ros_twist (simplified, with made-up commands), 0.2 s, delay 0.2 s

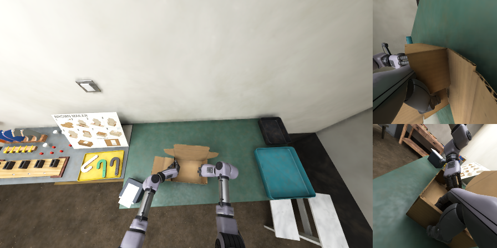R 338 -104 31, 5 5 -100, -6 100 4, 23, tips 15 28 124, 22 66 125, 5 66 125, -13 67 121, -32 64 110. L 374 114 37, 85 -1 -52, 10 98 15, 0, tips 15 -40 123, 21 -54 126, 5 -51 123, -11 -47 121, -28 -49 110. Base. Head 8 62. Camera 224 9 952, 47 7 -88, 14 -99 0

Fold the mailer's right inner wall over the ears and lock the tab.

right_twist: {linear: {x: 0.036, y: -0.014, z: 0.008}, angular: {x: 0.01, y: -0.64, z: -0.02}}
right_gripper: {position: 0.023}
right_thumb: {thumb_x: 0.000, thumb_y: -0.012, thumb_z: 0.007}
right_index: {index_x: 0.001, index_y: 0.010, index_z: 0.004}
right_middle: {middle_x: 0.000, middle_y: 0.006, middle_z: -0.002}
right_ring: {ring_x: 0.000, ring_y: 0.000, ring_z: 0.000}
right_little: {little_x: 0.000, little_y: 0.000, little_z: 0.000}
left_twist: {linear: {x: 0.000, y: 0.000, z: 0.000}, angular: {x: 0.00, y: 0.00, z: 0.00}}
left_gripper: {position: 0.000}
left_thumb: {thumb_x: 0.000, thumb_y: 0.000, thumb_z: 0.000}
left_index: {index_x: 0.000, index_y: 0.000, index_z: 0.000}
left_middle: {middle_x: 0.000, middle_y: 0.000, middle_z: 0.000}
left_ring: {ring_x: 0.000, ring_y: 0.000, ring_z: 0.000}
left_little: {little_x: 0.000, little_y: 0.000, little_z: 0.000}
cmd_vel: {linear: {x: 0.000, y: 0.000}, angular: {z: 0.00}}
head: {pan: 0.00, tilt: 0.00}
